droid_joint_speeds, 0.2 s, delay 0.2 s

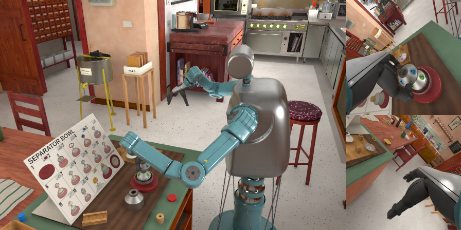R joints 62 43 -35 128 47 -109 52, 486 -219 1011, 0 0 -100, 100 0 0, 96, tips 15 -12 123, 21 106 124, 4 106 125. L joints 51 48 -21 85 88 -94 -57, 513 324 917, 0 0 -100, -24 97 0, 35, tips 15 -13 111, 15 -80 111, 7 -45 62. Torso joints 262. Base. Camera 54 1303 1697, 26 -86 -44, -96 -29 -1

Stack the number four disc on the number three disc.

[0.00, 0.00, 0.00, 0.00, 0.00, 0.00, 0.00, 0.00, 0.000, 0.000, 0.000, 0.000, 0.000, 0.000, 0.000, 0.000, 0.000, -0.18, -0.04, -0.02, -0.07, -0.07, 0.17, -0.16, 0.79, 0.000, 0.000, 0.000, 0.000, 0.000, 0.000, 0.000, 0.000, 0.000, 0.000, 0.000, 0.000, 0.00]
